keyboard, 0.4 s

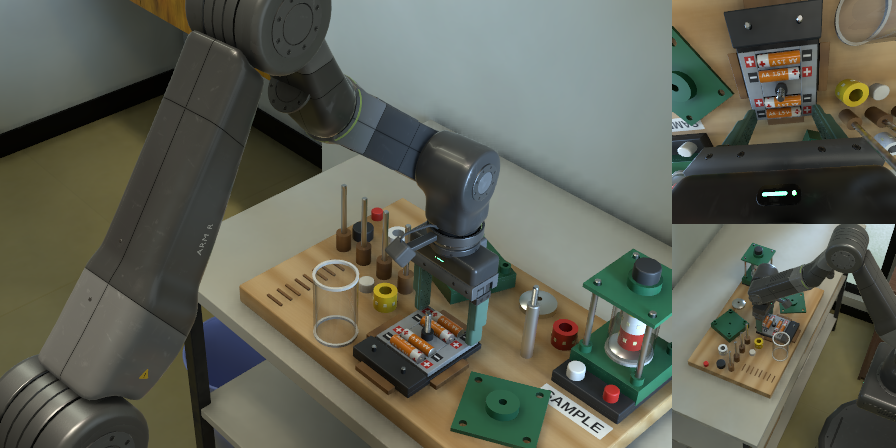R 144 886 999, 0 100 0, -65 0 76, 81. Base. Camera 946, 0 59 80, 100 0 0

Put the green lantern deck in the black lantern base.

> d16 r23 w8 e2 z29
